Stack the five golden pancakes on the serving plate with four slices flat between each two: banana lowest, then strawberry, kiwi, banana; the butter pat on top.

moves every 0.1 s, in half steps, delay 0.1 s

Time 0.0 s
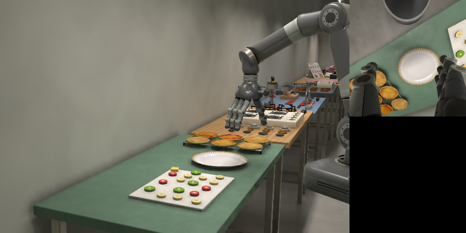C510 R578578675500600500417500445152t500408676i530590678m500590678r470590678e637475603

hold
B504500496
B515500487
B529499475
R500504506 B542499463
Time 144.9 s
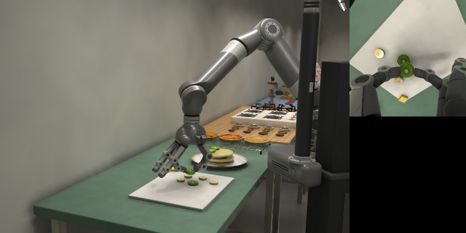C510 R516609610498600499407497464028t500472658i530618663m500523660r470619661e593485649

R551492590
R551492591499500498500
R551490591
R551490591
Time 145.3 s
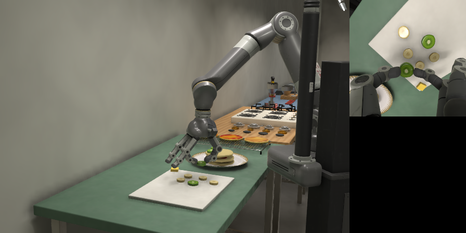C510 R527608631497600499407497464028t500472658i530618663m500523660r470619661e608479651

R551490591
R551490591
R551492591500500500500
R551492591
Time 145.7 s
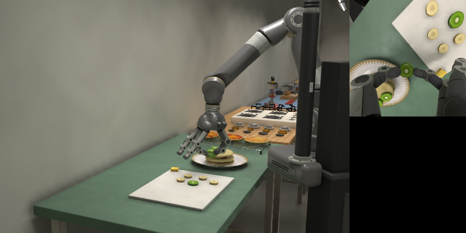C510 R538605651497600499407497464028t500472658i530618663m500523660r470619661e620475649

R551490590
R547494584
R542502573
R526516549
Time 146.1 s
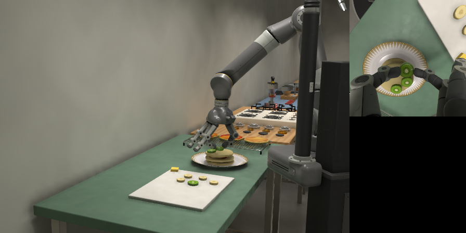C510 R550604673497600498407496464028t500472658i530618663m500523660r470619661e626474649

R513528523
R505528509
R501520502i500505496m500498500
Rt500499500m500501500r500501499
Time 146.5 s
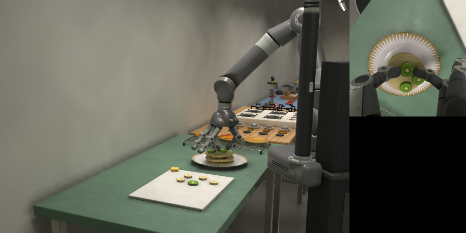C510 R551610676497600498407497464028t500472658i530619662m500523660r470619661e624476654

R500500500t500495500i500505496m500506500r500504497
Rt500493500i500504496m500509500r500505496
R500498500m500508500
Rm500505500
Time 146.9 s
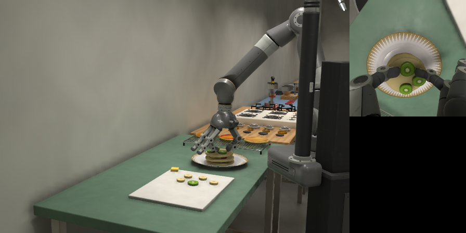C510 R551610676497600499407497464039t500467658i530623658m500530660r470624658e624476654

Rr500501499
R500498500500502500500r500502498
R500492500500506500500
R499484498500510500500
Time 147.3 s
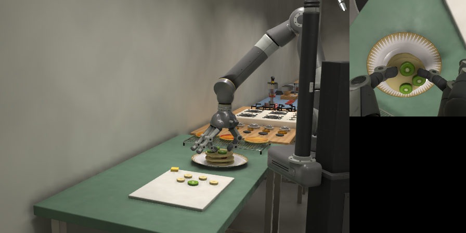C510 R551609676497600499406497465045t500465658i530624657m500533660r470623659e625476653

R495476489500518500500
R490474478500528500500
R484480467500532500500
R479490456500536500500
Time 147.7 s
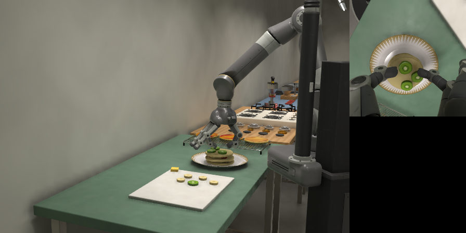C510 R550604673497600499402497482045t500465658i530624657m500533660r470623659e625474646

R473500448500538500500
R468506440500536500500
R470508440500536500500
R470510440498536501500
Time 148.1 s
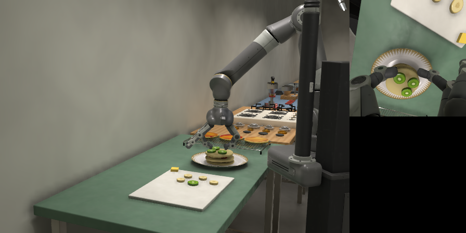C510 R543605659497600501401497514045t500465658i530624657m500533660r470623659e621474645

R468510438498536501500
R468510438500536500500
R468508438500538500500
R468508438498538501500
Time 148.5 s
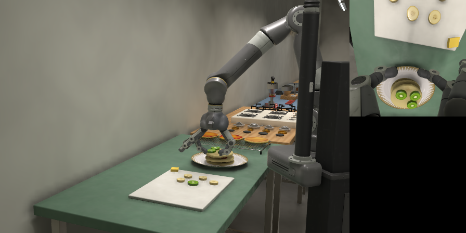C510 R537607647498600502407498538045t500465658i530624657m500533660r470623659e614476645

R468510440498536501500
R468508438500536500500
R470508438500536500500
R470508438499536502500
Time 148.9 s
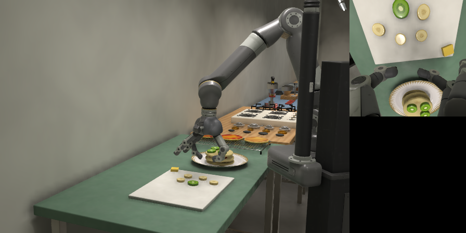C510 R530609633499600502422498563045t500465658i530624657m500533660r470623659e606478645

R468508440499538502500
R468510440500538500500
R470512440500536500500
R471512444498534501500e459518493
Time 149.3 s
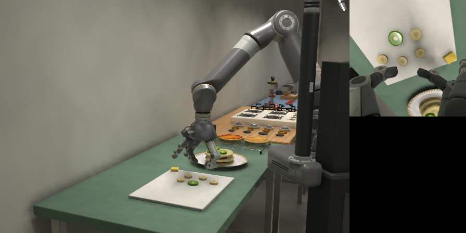C510 R522611618499600502446498584045t500465658i530624657m500533660r470623659e596481642

R472514446498534501500
R473518449501532502500
R480516458501526502500
R485510471498518501500
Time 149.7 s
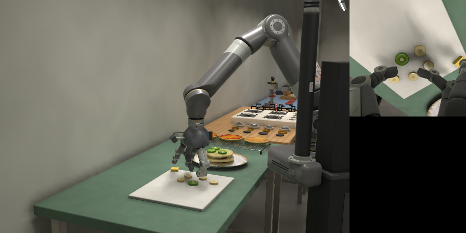C510 R517614607500600502466498594045t500465658i530624657m500533660r470623659e588485639

R494506487498508501500
hold
hold
hold
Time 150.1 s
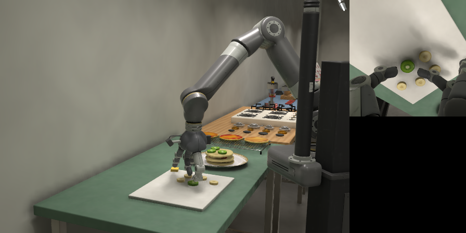C510 R516616604500600502472498596045t500465658i530624657m500533660r470623659e586486638

R501514502
R501526502
R500526500
R500516500
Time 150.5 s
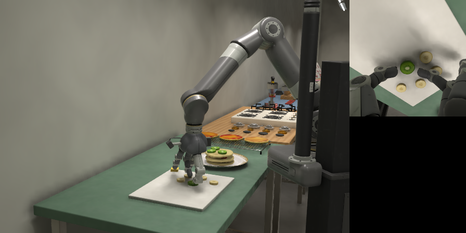C510 R516619605500600501472499596045t500465658i530624657m500533660r470623659e584487639

R502508499
hold
hold
R500500500t500502500m500495500r500502498
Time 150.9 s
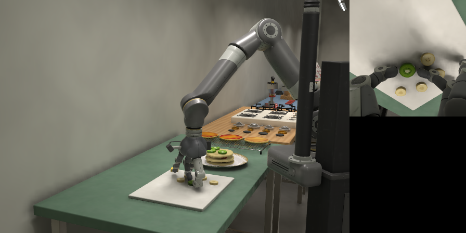C510 R516621605500600501472499596045t500465658i530624657m500533660r470623659e583488639

Rt500510500m500488500
Rm500489500
Rt500505500m500495500
Rt500503499m500497499
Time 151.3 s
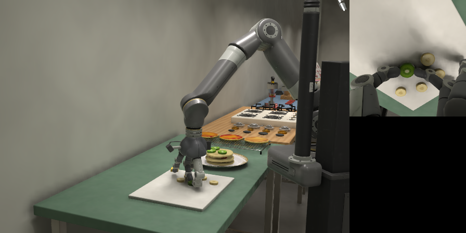C510 R516621605499600501472499596030t500471659i530624657m500525661r470622659e583488639

Rt500499499i500499501r500502498
Ri500497503r500501499
Rt500500499i500495504m500496499r500500499
Ri500495504r500500499
Rr500501499
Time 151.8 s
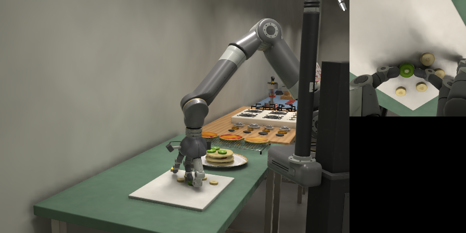C510 R516621605500600501472499596030t500470658i530619661m500523660r470617663e583488639

hold
Ri500499501
R500498500
hold
R500496500
R500494500
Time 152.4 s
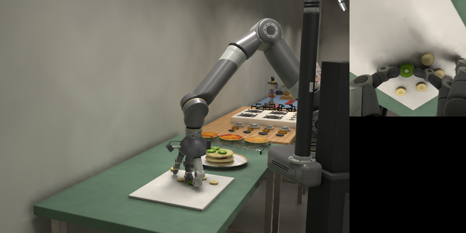C510 R516621605500600501472499596030t500470658i530618662m500523660r470618663e584488639

R500492500i500501499
R500490500
R501486502500496500500
R503480503500490500500
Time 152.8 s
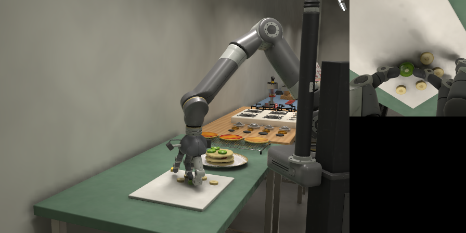C510 R516619605500600501471499596028t500470658i530619662m500522660r470618663e585487639

R508472514500480500500
R514468527502472499500
R523472543500468500500
R529480556500464500500
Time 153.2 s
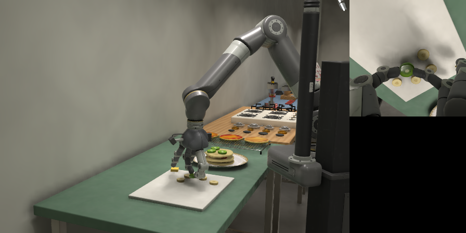C510 R518613609499600502455498589028t500470658i530619661m500522660r470618663e592483641

R533488565500462500500r500504496
R534492569500462500500
R536492569500464500500
R536490569502464499500t500502500
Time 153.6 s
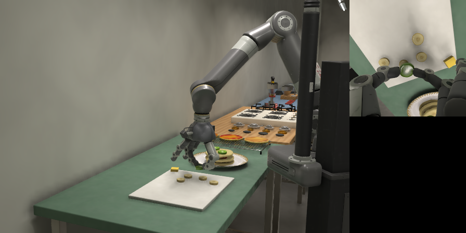C510 R525610624498600501431498573028t500470658i530619661m500522660r470617664e603479645

R536492569502462499500
R536494569501462498500e540490516
R535492571499464498500
R535492571500464500500
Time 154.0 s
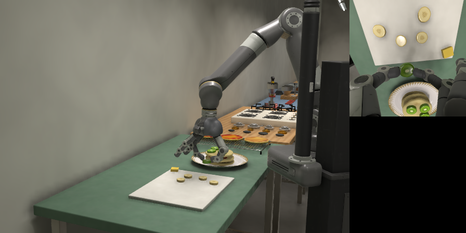C510 R533608639498600501413497550028t500471658i530619661m500522660r470616664e612476647

R536492569500462500500
R536492569502462499500
R535492571502464499500
R536492569500464500500
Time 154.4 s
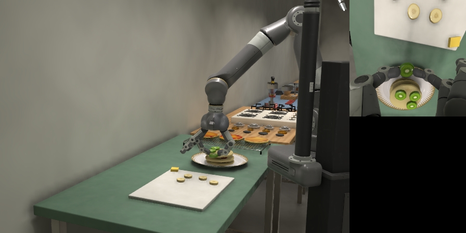C510 R542606657497600500402497520027t500471658i530619661m500522660r470616664e620475647

R536492569500462500500
R534492569502462499500
R535492571502462499500
R534492569499464498500
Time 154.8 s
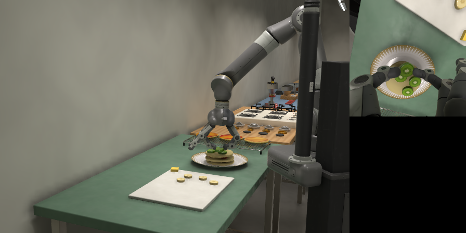C510 R548605671496600500400496494027t500471658i530619661m500522660r470616664e625474648

R533496565499466498500
R532502560502468499500
R523514543502476499500
R513528525500486500500
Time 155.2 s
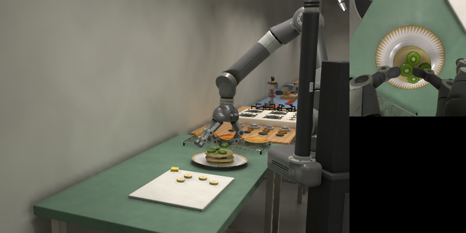C510 R556605686497600498406497467027t500471658i530619661m500522660r470616664e628475654

R503528512500494500500
R501520502r500505496
Rt500499500i500502499m500501500
Rt500496500i500504497m500507500r500505496
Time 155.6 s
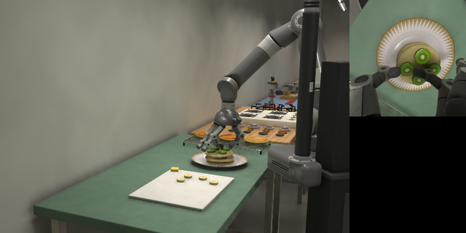C510 R556610687497600498407497465028t500471658i530620661m500522660r470619662e628477658

R502498499t500494500i500504496m500510500r500505496
Rm500509500r500504496
Ri500504496
Rt500498500i500505496r500504496
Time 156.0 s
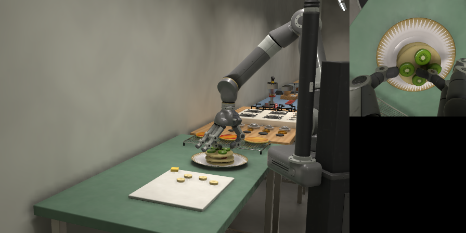C510 R557610687497600498407497465042t500466658i530620661m500532660r470621660e628477658

R500498500t500496502m500506504
R501486502501496502500t500493509m500508509
R505474509499492502500t500494508
R522468533497486505500t500496505m500503504
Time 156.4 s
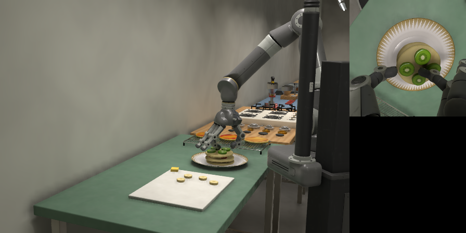C510 R557608688496600498407496463055t500461663i530625657m500539667r470621660e629476656

R538468560496480507500
R552480579496478507500t500498501r500505496e543506519
R557494590496478507500t500500499e546516543
R560502593496478507500r500502498e547522555
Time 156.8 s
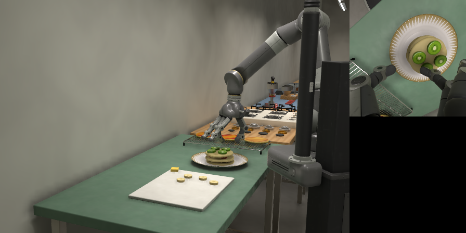C510 R565602702491599495414490449060t500457667i530625657m500541669r470624658e638477659

R560502593496480507500t500500499
R560502593496480507500t500499500
R560502593495478505500
R558502594495478505500
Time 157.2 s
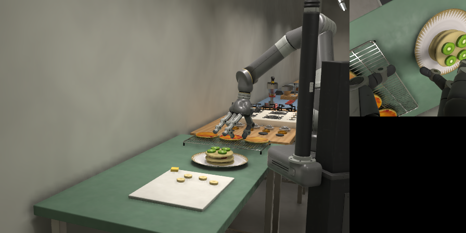C510 R580602725486598488427482435060t500457666i530625657m500541669r470625657e649484673

R558502594495480505500
R558502594495480505500
R557502592495478504500
R557502592495478504500
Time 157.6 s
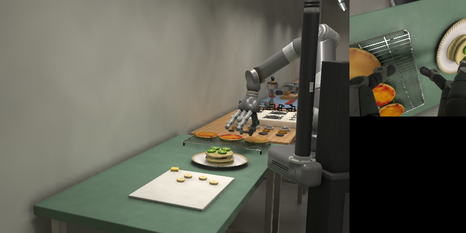C510 R593603746485597481439475424060t500457666i530625657m500541669r470625657e657495687

R557504592495480504500
R557506590493480504500
R554508587493480504500
R544514575495482504500
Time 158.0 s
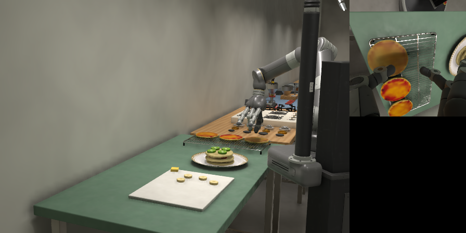C510 R605604766484595472453468417060t500457666i530625657m500541669r470625657e658510701

R536520560496484501500
R525520543498488501500
R514516527500492500500
R508508512
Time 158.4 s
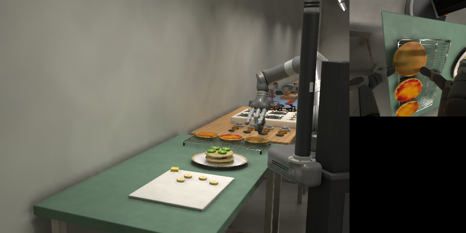C510 R611608777486594468462465414060t500457666i530625657m500541669r470625657e655521708

hold
hold
hold
R499510498
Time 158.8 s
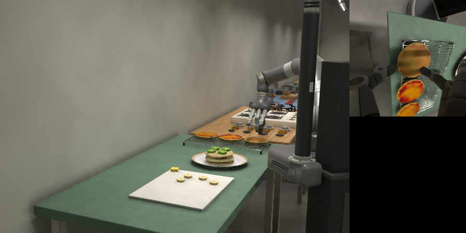C510 R612608777486594469462466414060t500457666i530625657m500541669r470625657e655521708

R499522498
R499536496
R498544494
R497534488
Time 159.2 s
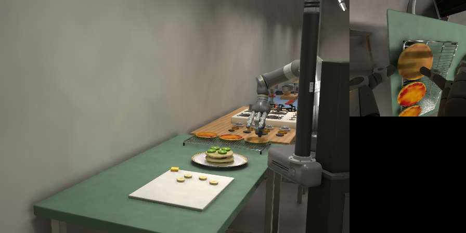C510 R611616776486594469462466414060t500457666i530625657m500541669r470625657e656523710

R493518483
R491506482
R491500484t500502498m500497496
Rt500502500i500499501m500497500r500499501
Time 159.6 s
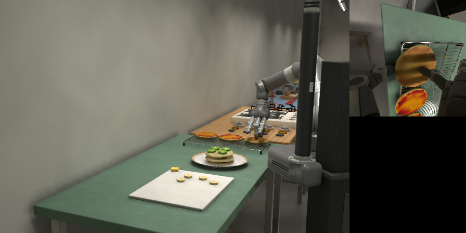C510 R610618773486594469462466414060t500457666i530625657m500540669r470625657e657522708

Rt500503500i500496503m500497500r500495505
Rt500503499i500494505m500497500r500493506
R502500501t500501498i500501499m500498495r500501499
R502502501t500503493m500498493
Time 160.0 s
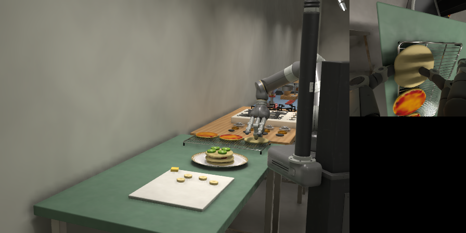C510 R610618772486594469462466414052t500461665i530621660m500536666r470618663e657521708

R501502502t500503493m500498494
Rm500497497
Rt500502498
hold
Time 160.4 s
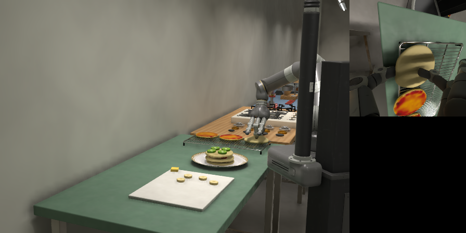C510 R610618773486594469462466414046t500464657i530624657m500533661r470622659e657522708

Rt500498504m500497499
Rt500500503i500495504m500496499r500499500
Rt500504500i500500499m500498500r500503498
R500498500m500499500
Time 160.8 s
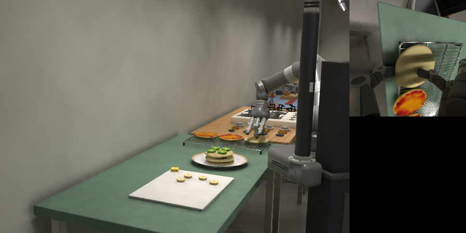C510 R610618773486594469462466414043t500463660i530622659m500530660r470620661e657522708

R500496500i500503497m500497500
R500494500t500505499i500502499
R500494500t500503498i500500501m500497499r500501499
R499494498t500500499i500500501m500497500r500501498
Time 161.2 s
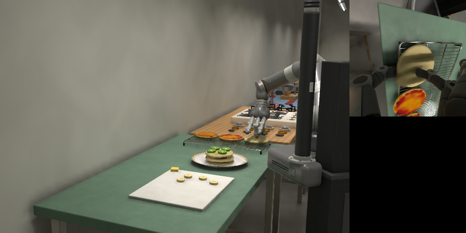C510 R610617773486594469462466414036t500468658i530625656m500527660r470623658e657521708

R499496496t500501500i500499501m500498500r500501499
R499498496t500501500i500496503m500498500r500499501
R499498496t500507500i500500499m500496500r500504497
R499498496t500510500m500496501
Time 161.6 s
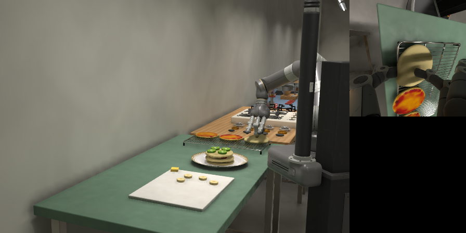C510 R610617772486594469462466414032t500469658i530620661m500525659r470621660e657520708

R499500496m500496501
R499500496t500509500m500495500
Rt500502500m500495500
Rt500502500m500495500
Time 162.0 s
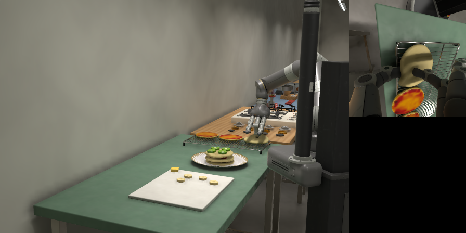C510 R609616771486594469462466414017t500479658i530619662m500519660r470623659e657520707

Rt500502499m500495500
R498500499t500504500m500496500
Rm500497500
Rt500501500m500499500
